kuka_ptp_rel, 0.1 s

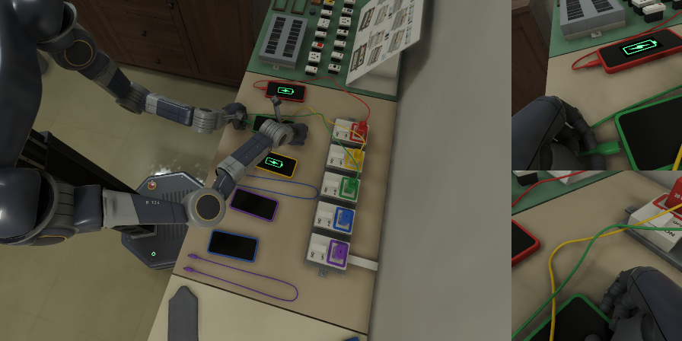R joints -5 61 -75 36 57 -39 53, 630 101 1, -15 43 -89, 99 1 -16, 15, tips 20 27 104, 17 71 108, 6 44 72, -10 41 64, -21 40 58. L joints 39 11 -72 94 -31 -87 114, 478 165 -5, 39 -13 -91, -29 -96 1, 0, tips 19 -39 105, 19 -57 107, 7 -45 62, -10 -43 56, -22 -42 51. Torso joints 578. Base. Camera 466 -387 920, 2 36 -93, 99 -15 -4

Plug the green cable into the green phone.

R: PTP_REL {A1 -0.05, A2 0.01, A3 0.03, A4 -0.10, A5 0.06, A6 0.02, A7 -0.08}
R: GRIP(17.7)
L: PTP_REL {A1 -1.33, A2 0.86, A3 0.30, A4 -0.67, A5 0.25, A6 -0.79, A7 1.27}
